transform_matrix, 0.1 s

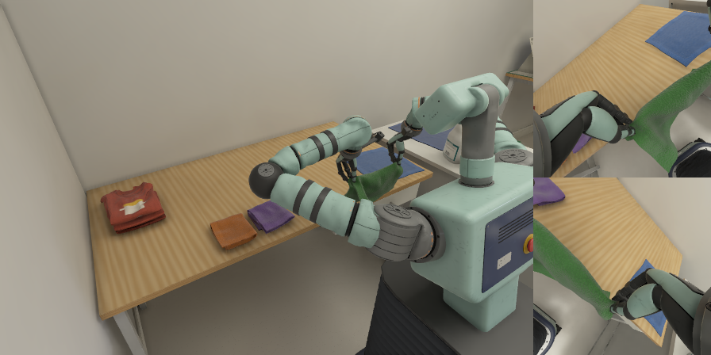R 411 -136 961, -32 4 -95, 95 0 -32, 0, tips 13 32 105, 18 44 106, 5 43 105. L 410 72 963, -31 -18 -93, -95 -1 32, 0, tips 14 -30 105, 18 -44 106, 4 -43 104. Base. Camera -200 691 1523, 74 -38 -55, -48 -88 -4
right matrix: 0.013 0.949 -0.317 0.411 0.999 -0.001 0.036 -0.136 0.034 -0.317 -0.948 0.961; gripper: 0.000; thumb: 0.013 0.032 0.105; index: 0.018 0.044 0.106; middle: 0.005 0.043 0.105
left matrix: 0.068 -0.947 -0.313 0.410 -0.984 -0.012 -0.180 0.072 0.167 0.320 -0.933 0.963; gripper: 0.000; thumb: 0.014 -0.030 0.105; index: 0.018 -0.044 0.106; middle: 0.004 -0.043 0.104
base: 0.000 0.000 0.000

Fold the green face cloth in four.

right matrix: 0.014 0.932 -0.361 0.410 0.999 -0.001 0.036 -0.136 0.033 -0.362 -0.932 0.879; thumb: 0.018 0.067 0.085; index: 0.015 0.020 0.093; middle: 0.004 0.032 0.098
left matrix: 0.070 -0.934 -0.349 0.408 -0.984 -0.007 -0.178 0.072 0.164 0.356 -0.920 0.882; thumb: 0.018 -0.065 0.085; index: 0.015 -0.019 0.092; middle: 0.005 -0.035 0.099
